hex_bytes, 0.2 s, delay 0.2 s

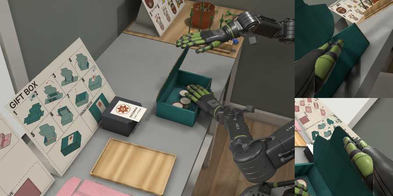R 202 741 1095, -47 88 -12, -84 -48 -25, 33, tips 56 104 74, 27 148 90, 5 155 100, -17 145 98, -40 123 85. L 234 945 1029, -23 87 43, 38 49 -79, 29, tips 55 -104 74, 26 -143 97, 4 -153 102, -18 -145 97, -40 -123 85. Base. Camera 948, 1 65 76, 100 -1 0

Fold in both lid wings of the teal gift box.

8127828CB800800800B728008008008007F180D8007FA80E8008008008008008007FA7FD807800800800B978008008008008008008008008008008008008008008007FC7FE7FF
